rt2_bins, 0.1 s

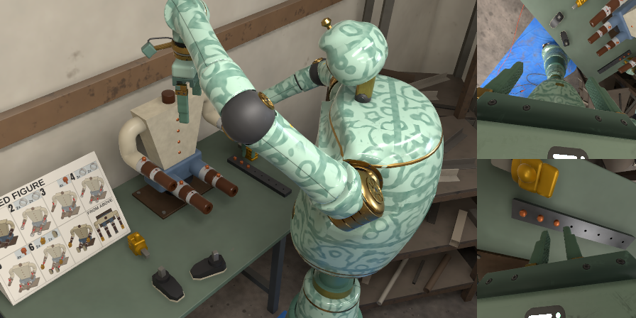R 340 -508 82, -1 1 -100, -100 6 1, 25. L 403 83 656, 0 0 -100, 0 -100 0, 110. Base. Camera 145 1045 1268, 12 -78 -61, -99 -17 2

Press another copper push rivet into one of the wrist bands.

0 128 128 123 127 128 128 198 128 128 128 128 128 128 0 128 128 128
